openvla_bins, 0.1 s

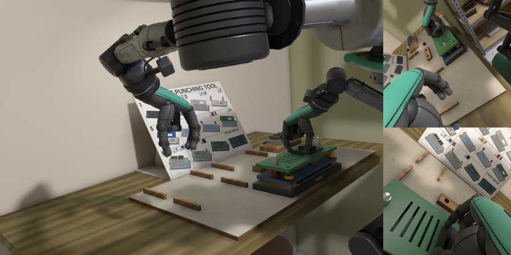R 302 61 1038, 8 97 22, -68 -11 73, 23, tips 16 21 124, 15 72 125, 6 45 63, -10 43 56, -22 42 51. L -26 40 761, 9 98 18, -72 19 -67, 48, tips 15 -15 124, 23 -78 125, 7 -78 126, -10 -40 66, -21 -39 59. Base. Camera 1178, -9 -98 -18

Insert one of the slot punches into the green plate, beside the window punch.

128 128 128 128 128 128 23 127 123 129 127 134 130 128 128 128 128 128 128 128 128 128 128 128 128 128 128 128 128 128 128 128 128 128 128 128 128 128 128 128 128 128 128 128 128 128 128
